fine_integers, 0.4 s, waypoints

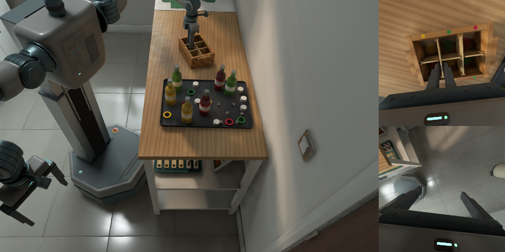R 414 -550 1151, 0 0 -100, 0 -100 0, 128. L 331 618 933, 0 0 -100, 75 -66 0, 14. Base. Camera 903 -629 1941, -24 54 -80, 89 45 4
41437,-55043,115105,-31408,4,34,12800,33100,61814,93340,28624,12876,-37,1388,0,0,0

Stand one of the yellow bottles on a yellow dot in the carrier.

41440,-55046,115101,-31407,3,16,12800,33615,60691,98606,28628,12875,-53,4188,-2,0,-2
